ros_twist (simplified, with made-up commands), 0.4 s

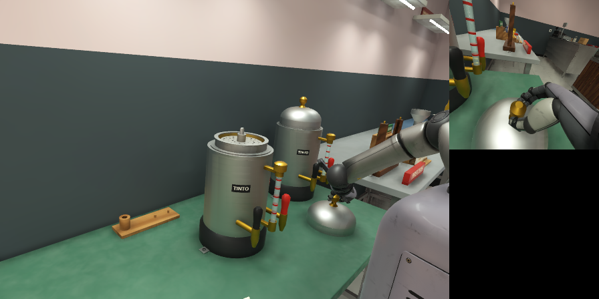R 524 -496 102, 56 -19 -81, -31 -95 0, 27, tips 13 19 105, 20 58 106, 5 59 105, -8 34 56. Base. Camera -14 345 525, 80 -53 -29, -53 -84 7

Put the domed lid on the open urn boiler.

twist: {linear: {x: 0.000, y: 0.000, z: 0.000}, angular: {x: 0.00, y: 0.00, z: 0.00}}
gripper: {position: 0.009}
thumb: {thumb_x: 0.003, thumb_y: 0.026, thumb_z: -0.007}
index: {index_x: -0.002, index_y: -0.016, index_z: -0.005}
middle: {middle_x: 0.000, middle_y: -0.010, middle_z: -0.004}
ring: {ring_x: 0.000, ring_y: 0.000, ring_z: -0.007}
cmd_vel: {linear: {x: 0.000, y: 0.000}, angular: {z: 0.000}}
